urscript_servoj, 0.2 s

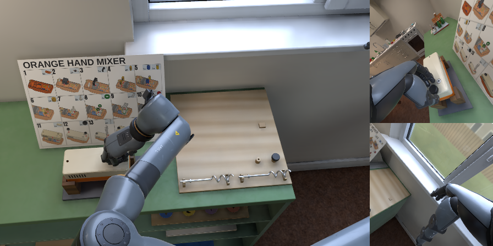R joints 24 90 27 107 -89 104 -157, 422 -332 404, 0 0 -100, 100 0 0, 96, tips 17 -13 122, 29 106 123, 6 107 125, -18 107 121. L joints 107 77 -113 116 79 -93 140, 558 336 155, 2 -1 -100, -10 -100 0, 31, tips 17 -23 124, 26 -70 125, 6 -70 125, -13 -41 67. Torso joints 603. Camera 104 381 1011, 48 -24 -84, -41 -91 4
servoj([0.4274, 1.5710, 0.4708, 1.8647, -1.5546, 1.8141, -2.7336]) # right
rq_move(0) # right
set_thumb([0.017, -0.013, 0.122]) # right
set_index([0.029, 0.106, 0.123]) # right
set_middle([0.006, 0.107, 0.125]) # right
set_ring([-0.018, 0.107, 0.121]) # right
servoj([1.8668, 1.3498, -1.9662, 2.0177, 1.3845, -1.6146, 2.4412]) # left
rq_move(173) # left
set_thumb([0.017, -0.023, 0.124]) # left
set_index([0.026, -0.070, 0.125]) # left
set_middle([0.006, -0.070, 0.125]) # left
set_ring([-0.013, -0.041, 0.067]) # left
set_torso([0.603])

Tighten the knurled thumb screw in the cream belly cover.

set_index([0.029, 0.106, 0.124]) # right
servoj([1.8678, 1.3362, -1.9656, 2.0045, 1.4001, -1.6285, 2.4431]) # left
set_index([0.025, -0.070, 0.125]) # left
set_middle([0.006, -0.071, 0.125]) # left
set_ring([-0.013, -0.041, 0.066]) # left
